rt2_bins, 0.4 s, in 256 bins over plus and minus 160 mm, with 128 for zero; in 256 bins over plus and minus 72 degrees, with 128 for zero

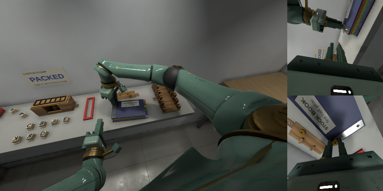R 554 -127 58, 0 0 -100, -63 77 0, 19. L 446 -20 83, 90 -42 -10, -9 4 -100, 12. Base. Head -33 46. Camera 134 -45 513, 58 -38 -72, -55 -83 0

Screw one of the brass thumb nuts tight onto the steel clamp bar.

0 128 128 128 128 128 141 182 128 128 128 128 128 128 227 128 128 128 128 128
